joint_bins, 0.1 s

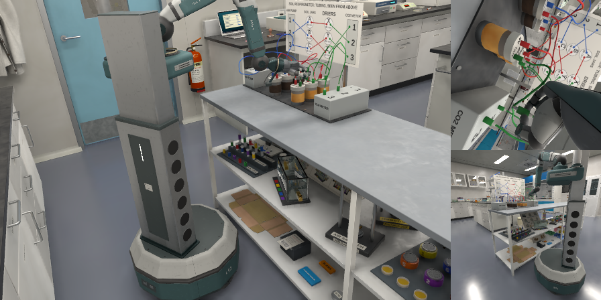R joints 47 57 112 -65 -75, 473 -479 979, 9 -94 -34, 100 7 6, 1, tips 18 35 105, 19 57 107, 7 46 62. Torso joints 763. Base. Camera -1044 -1131 1437, 71 55 -44, 58 -81 -8

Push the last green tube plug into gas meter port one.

127 137 110 136 128 2 128 128 128 128 128 128 128 128 128 128 128 128 128
